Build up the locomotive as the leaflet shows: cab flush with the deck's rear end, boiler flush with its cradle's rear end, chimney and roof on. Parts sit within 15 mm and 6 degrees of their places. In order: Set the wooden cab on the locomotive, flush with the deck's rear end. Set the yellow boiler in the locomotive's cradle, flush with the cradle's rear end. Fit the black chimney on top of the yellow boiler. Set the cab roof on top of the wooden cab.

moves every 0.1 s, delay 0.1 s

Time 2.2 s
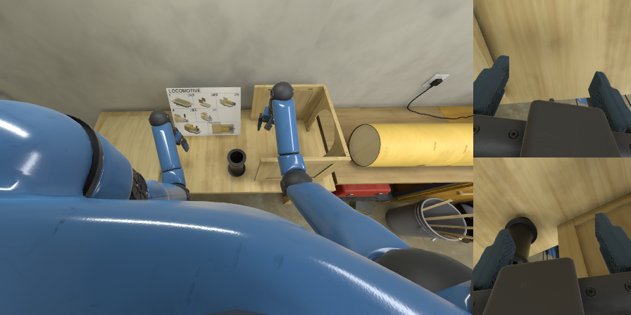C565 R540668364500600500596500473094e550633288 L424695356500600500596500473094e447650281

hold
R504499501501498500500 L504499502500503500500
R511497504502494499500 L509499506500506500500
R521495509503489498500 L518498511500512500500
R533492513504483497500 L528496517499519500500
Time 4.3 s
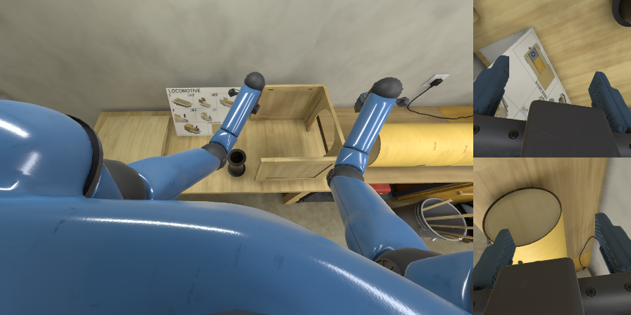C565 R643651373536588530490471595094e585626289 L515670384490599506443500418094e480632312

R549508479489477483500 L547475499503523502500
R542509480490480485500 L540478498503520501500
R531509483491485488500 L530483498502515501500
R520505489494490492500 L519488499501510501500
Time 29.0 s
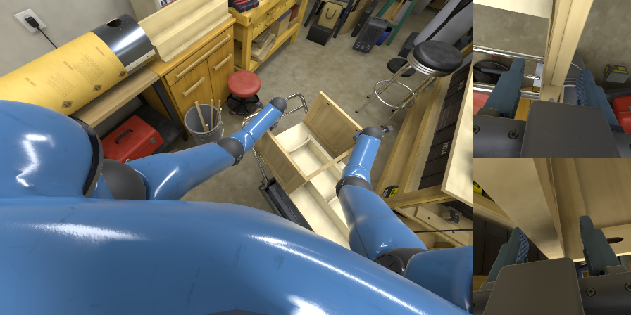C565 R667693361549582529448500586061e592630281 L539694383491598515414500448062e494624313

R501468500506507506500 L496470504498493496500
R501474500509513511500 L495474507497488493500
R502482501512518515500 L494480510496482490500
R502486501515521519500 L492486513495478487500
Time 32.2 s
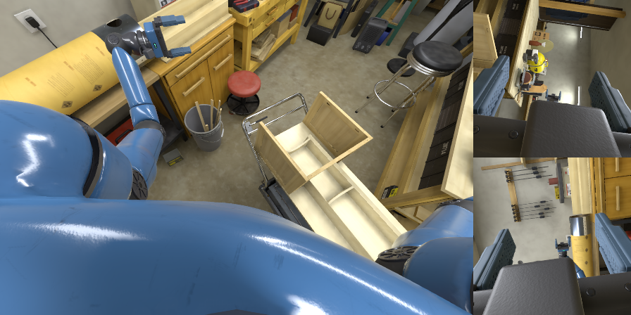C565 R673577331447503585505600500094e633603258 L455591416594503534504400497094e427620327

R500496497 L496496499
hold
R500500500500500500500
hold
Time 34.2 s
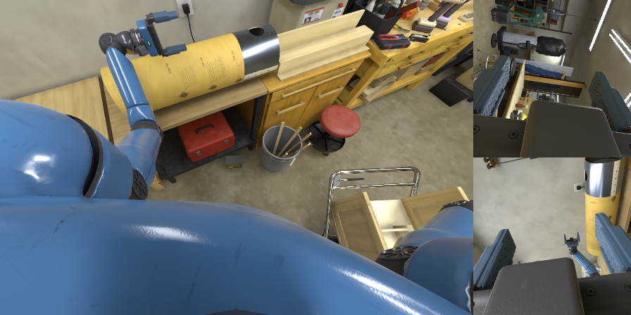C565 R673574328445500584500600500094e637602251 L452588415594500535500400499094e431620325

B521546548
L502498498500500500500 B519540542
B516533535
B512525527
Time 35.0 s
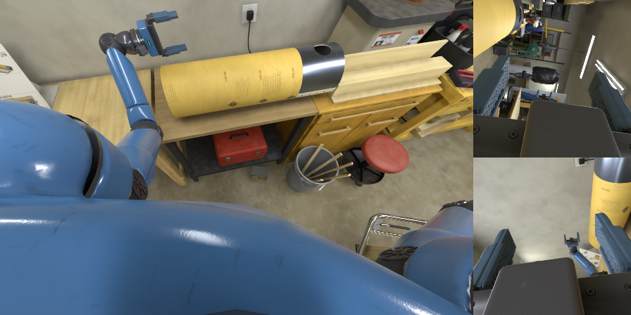C565 R673574328445500584500600500094e635602256 L452589415594499535499400500094e427620326

B510482526
B517474539
B522467550
B526462559
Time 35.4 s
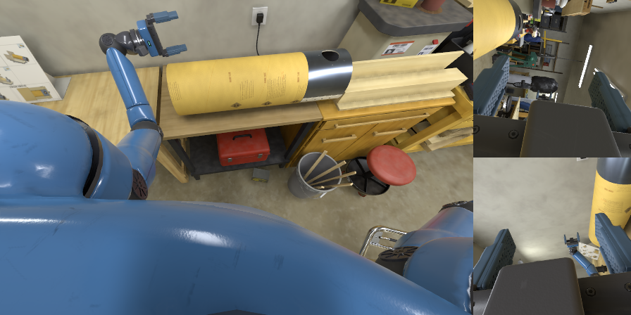C565 R673574328445500584500600500094e633602255 L452588415594499535500400499094e426620328

B529458566
B531455570
B532454572
B531455572
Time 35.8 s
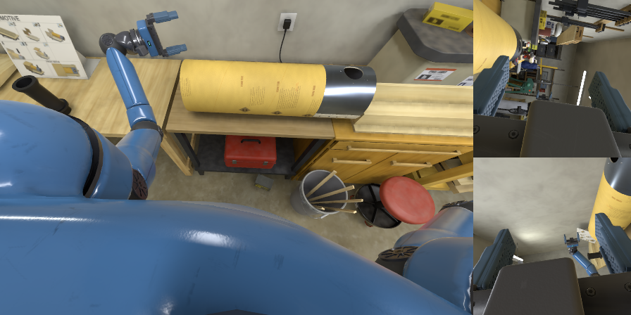C565 R673574328445500584500600500094e631602253 L452588415594500535500400499094e425620328

B529458568
B526462561
B522467552
B517473541
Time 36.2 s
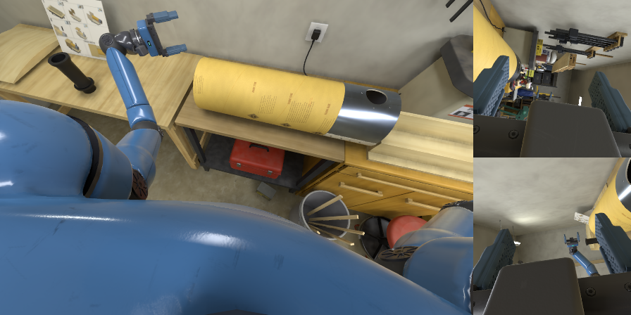C565 R673575328445500584500600500094e631602253 L452588415594500535500400500094e425620327

B512481529
B506490516
hold
hold
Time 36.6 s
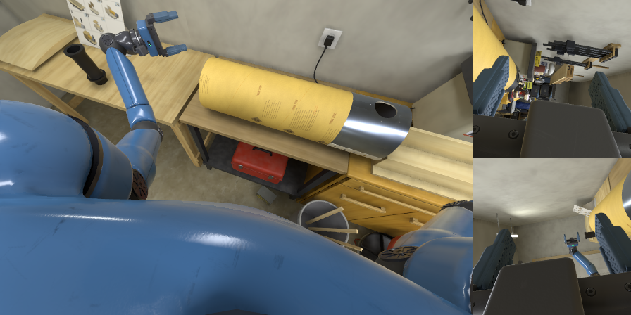C565 R673575328445500584500600500094e633602256 L452588415594500535500400500094e425620326

hold
hold
hold
hold
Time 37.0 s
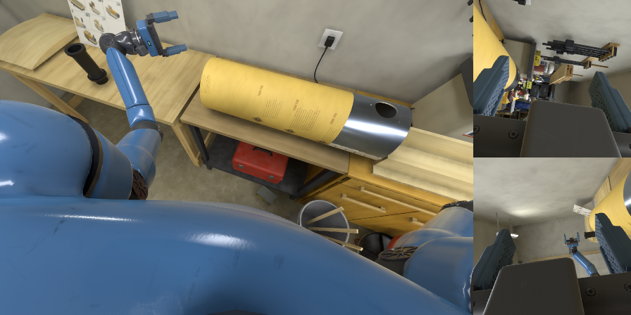C565 R673574328445500584500600500094e634602257 L452588415594499535500400499094e426620327

hold
hold
hold
hold
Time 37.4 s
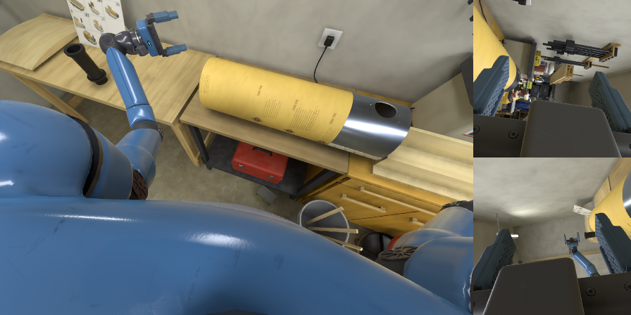C565 R673574328445500584500600500094e634602257 L452588415594500535500400499094e426620327

R500501500 L500501500
R501506500e500506500 L501505500e500506500
R500512500e500513500 L500512500e500513500
R500517500e500518500 L500518500e500518500
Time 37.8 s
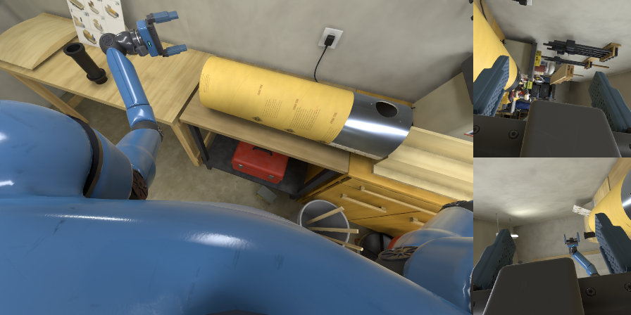C565 R673575328445500584500600500094e634601257 L452588415594500535500400499094e426619327

R500522500e499521500 L500522500e500521499
R500526500e499523500 L500526500e501522499
R500523500e499522500 L500523500e500521499
R500520500e500520500 L500521500e500520500
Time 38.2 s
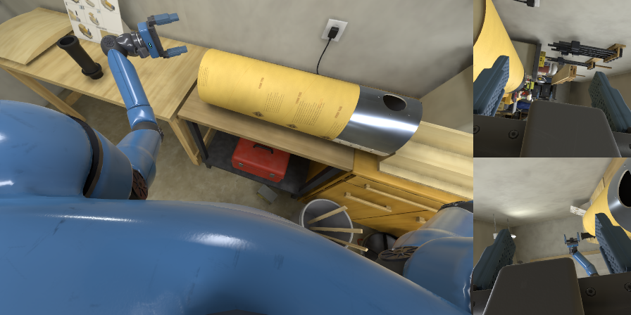C565 R673576328445500584500600500094e633602257 L452590415594500535500400499094e426619326

R500518499e500520500 L500518499e500520500
R500520499e500520500 L500519499e500520500
R500520500e500520500 L499520500e500520500
R500519500e500520500 L500520500e500520500
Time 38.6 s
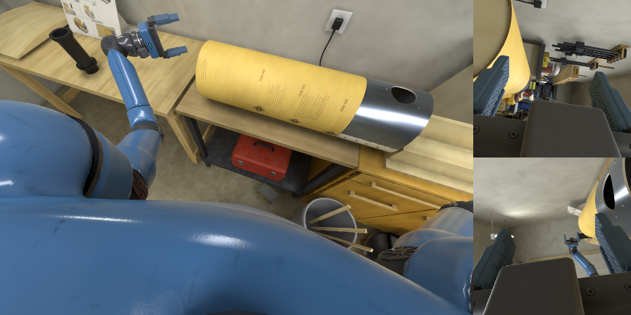C565 R673576328445500584500600500094e633602257 L452590415594500535500400499094e426619326

R500519500e500520500 L500519500e500520500
R500519500e500520500 L500519500e500520500
R499519500e500520500 L500519500e500520500
R499518499e500520500 L500519500e500519500
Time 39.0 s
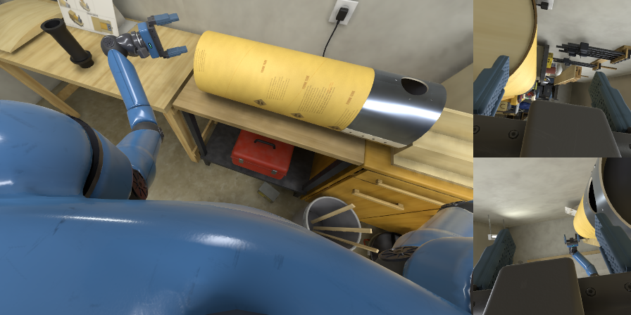C565 R673576328445500584500600500094e633602257 L452590415594500535500400499094e426619326

R500515499e501518500 L500516500e500518501
R500510500e502513500 L500509499e499514502
R500503500
hold
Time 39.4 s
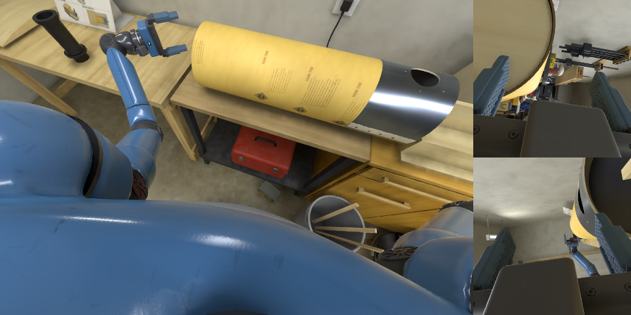C565 R673574328445500584500600500094e634602257 L452588415594500535500400500094e426619326

L499500500
hold
hold
R499502504 L502500503
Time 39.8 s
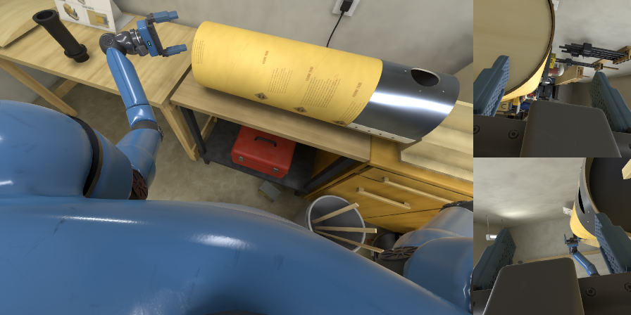C565 R673574328445500584500600500094e634602257 L452588415594500535500400499094e426620327

R497504509 L505500506
R494506516 L508501512
R491508523500499500495 L511501518500500500480
R490510530 L513501522
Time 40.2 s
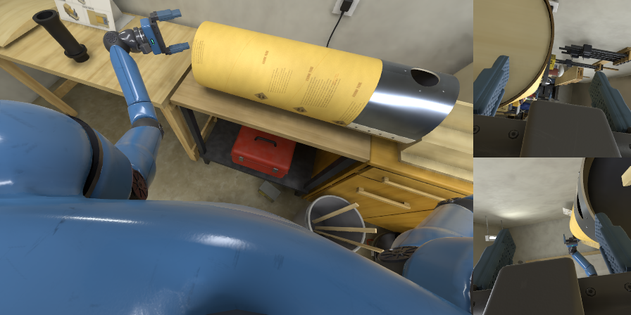C565 R671576334445500584500600500094e633603259 L455588419594499535500400499094e427618329

R489512533500500500490 L515502524499499500460
R487511531500500500500 L515502520
R487508527500500500490 L514500515500499500460
R486505523 L514500509
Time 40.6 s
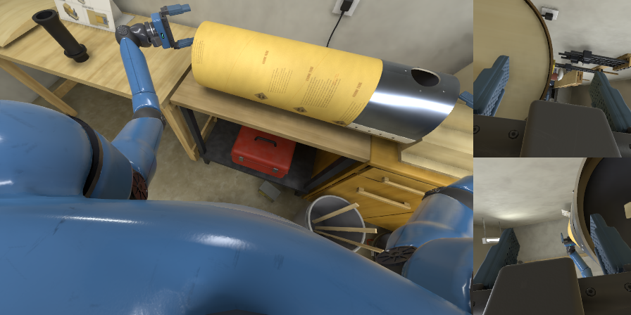C565 R666581347444500583500600500080e629604266 L461589428594500535500400500094e429612334

R485503519 L512500503
R487501515 L510500499
R489500512500500500460 L508500497500500500460
R492500508500499500460 L506500497500500500460
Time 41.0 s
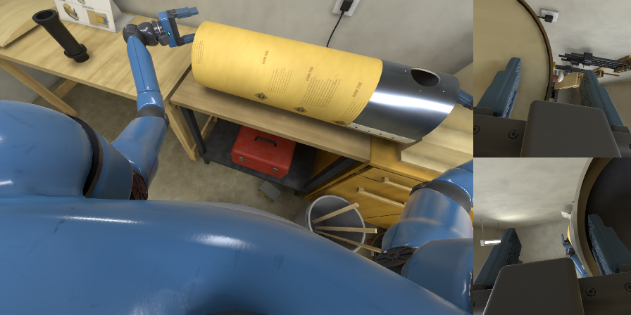C565 R660582356445500583500600500073e626606270 L467589430593500536500400500063e432612335

R495500505500499500460 L504499498500500500460
R495494502500500500460 L504495498500501500460
R495493499500500500462 L503494496
hold
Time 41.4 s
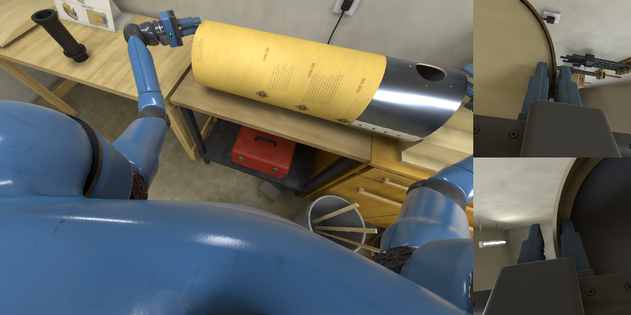C565 R658584357444501583500600499016e624607270 L467589429593501536501400500007e432613334

hold
hold
hold
R497494500501500499500
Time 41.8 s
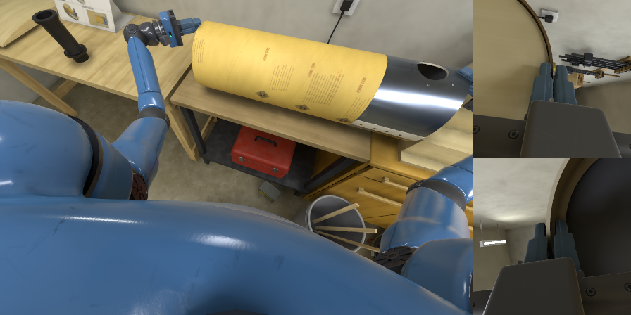C565 R658584357444500583499600499011e624607271 L467589429593500536500400500006e432613334

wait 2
R498494500
L503500498
L503498498
R497492499 L503493498
R497490499 L502487498
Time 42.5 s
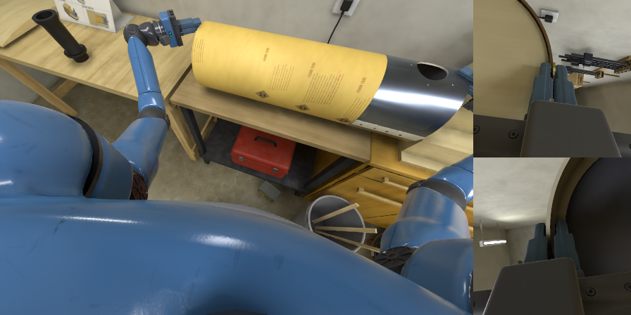C565 R658584357444500583499600499011e624607271 L467589429593500536500400500006e432613334

R495488499 L500478497
R491486498 L496471496
R488485497 L493472495
R486485497 L491477495
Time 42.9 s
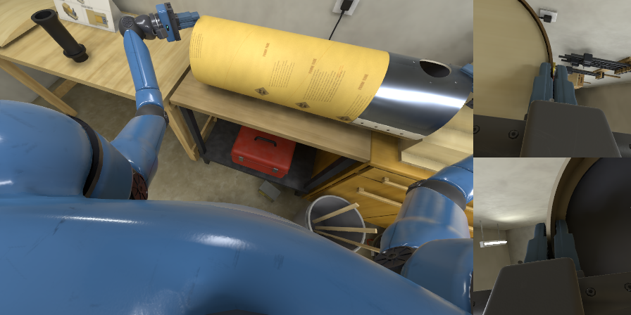C565 R657582357444500583499600499011e624607270 L466583429593502536501400501006e431610335

R487487498 L492482496
R489490499 L494487496
R493492499
hold
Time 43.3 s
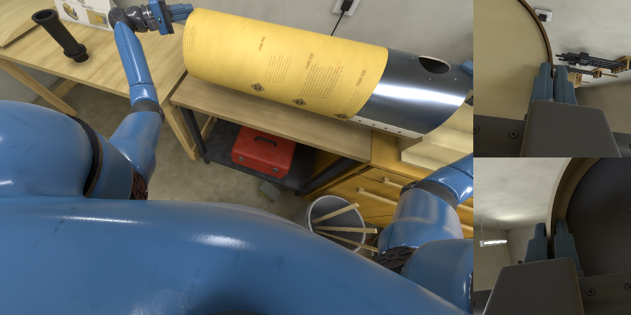C565 R653579357444501583499600499011e622610271 L462579429593502536501400501006e429608336

hold
B499501500
B496503498
B492506497
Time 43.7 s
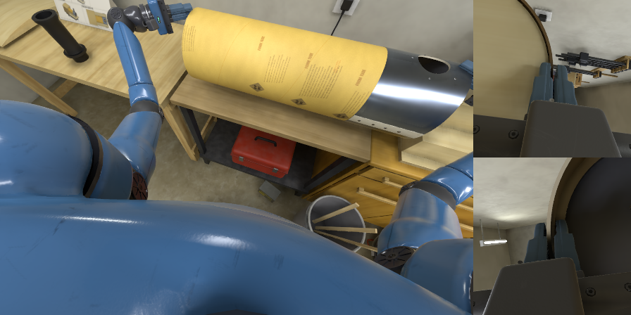C565 R653579357444500583499600499011e622610271 L462578429593502536501400501006e429608336

B488510495
L500491495 B484513494
B480516492
B476519491
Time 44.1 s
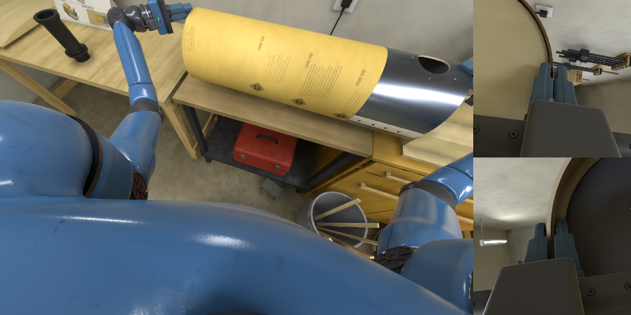C565 R653579357444500583499600499011e623610272 L462578429593502536501400501006e429607337

B473522489
B469525488
B466528487
B463530486
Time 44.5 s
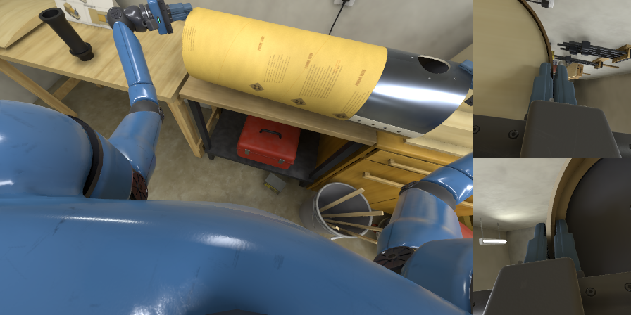C565 R653579357444500583499600499011e624610272 L462578429593502536501400501006e430607337

B461532484
B459534483
B456536483
B454538482
